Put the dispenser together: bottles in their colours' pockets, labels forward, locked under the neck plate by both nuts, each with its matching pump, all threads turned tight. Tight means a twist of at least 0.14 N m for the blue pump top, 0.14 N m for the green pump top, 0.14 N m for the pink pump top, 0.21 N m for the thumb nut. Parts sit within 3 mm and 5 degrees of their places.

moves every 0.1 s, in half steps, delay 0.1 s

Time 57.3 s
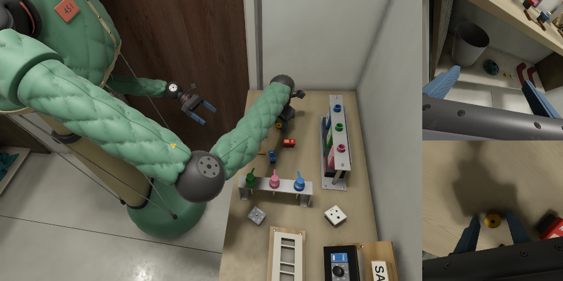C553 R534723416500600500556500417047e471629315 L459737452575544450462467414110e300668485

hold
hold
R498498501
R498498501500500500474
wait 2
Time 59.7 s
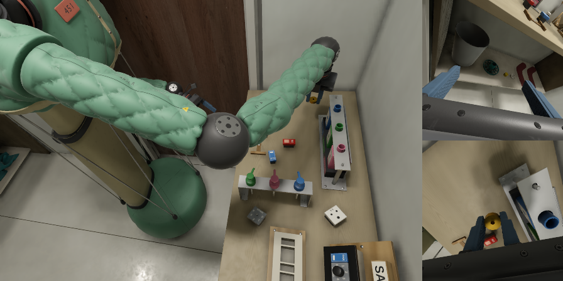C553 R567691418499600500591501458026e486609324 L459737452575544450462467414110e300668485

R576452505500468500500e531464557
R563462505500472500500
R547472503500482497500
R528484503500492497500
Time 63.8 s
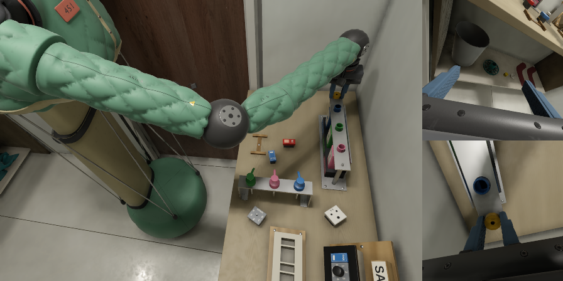C553 R585691419499600499405499532026e486620343 L459737452575544450462467414110e300668485

hold
hold
hold
R498498504500492500513
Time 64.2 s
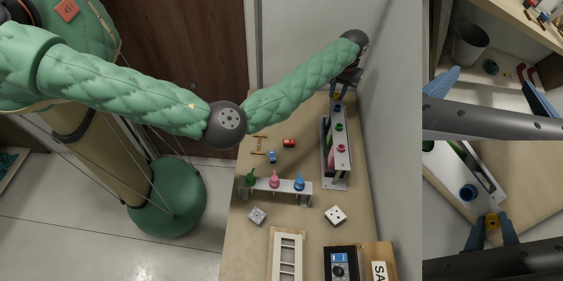C553 R585691419499600499419500558026e485621344 L459737452575544450462467414110e300668485

R498498504500480500500
R498498504502446499500
R498498504502412499500
R499496498500394500500e513476500
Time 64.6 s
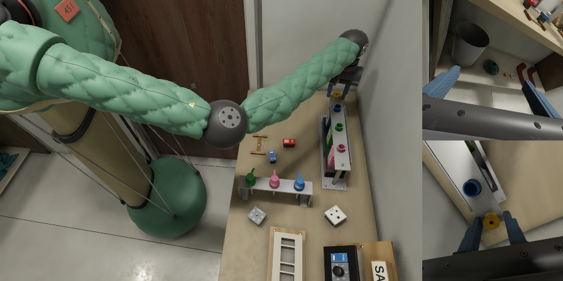C553 R585691420499600499407500536039e486621344 L459737452575544450462467414110e300668485

R496496498501390502500
R497494497501392502500
R497494500501390502500e512478506
R497496500501392502500
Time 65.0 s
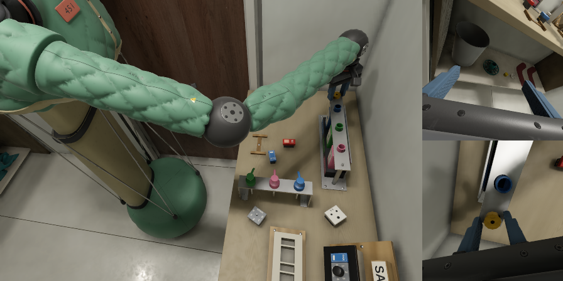C553 R585691419499600499408499461039e487617342 L459737452575544450462467414110e300668485

R498496501501392502500
R498496501501392502500e509480508
R498496501500390500500
R499496498501392502500
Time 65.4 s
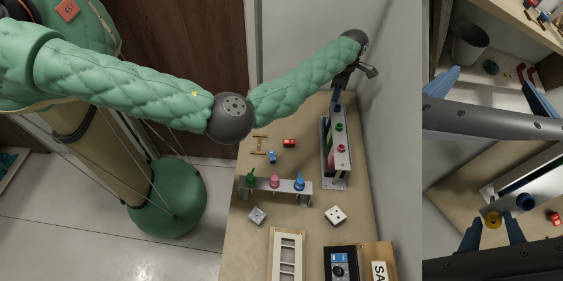C553 R585691419499600499463499407039e489612341 L459737452575544450462467414110e300668485

R497498500501392502500e508484509
R497496500501392502500
R497496500500392500500
R497498500501392502500e508488509
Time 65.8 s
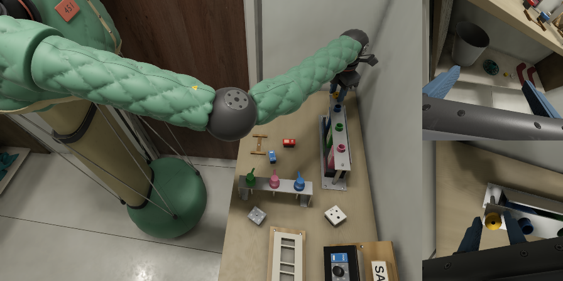C553 R585691419499600499538499408039e491608340 L459737452575544450462467414110e300668485

R497496500501392502500
R499494498500394500500
R497496500500394500500e506488511
R497496500501394502500
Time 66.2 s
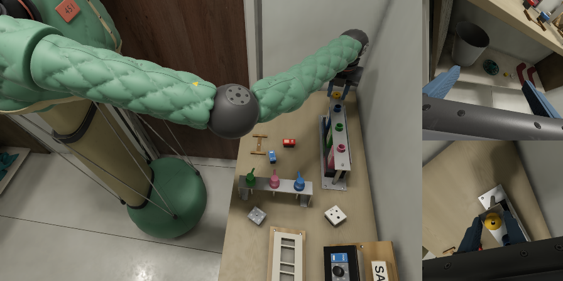C553 R585691419499600499592500460039e492606340 L459737452575544450462467414110e300668485

R497496500501392502500
R498498501501392502500e506490513
R498500501502390499500
R498500501502392499500
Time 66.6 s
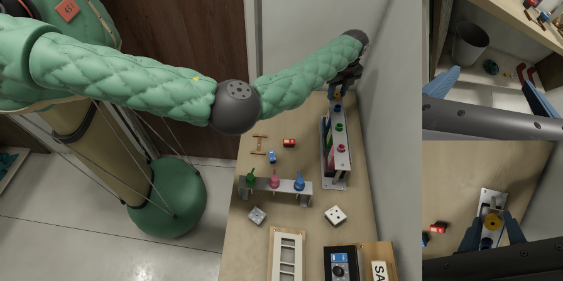C553 R585691419499600499593501535039e493603340 L459737452575544450462467414110e300668485

R497502500502398499500e503498510
R500498500502436499500
R499496498500476500500
R497496500
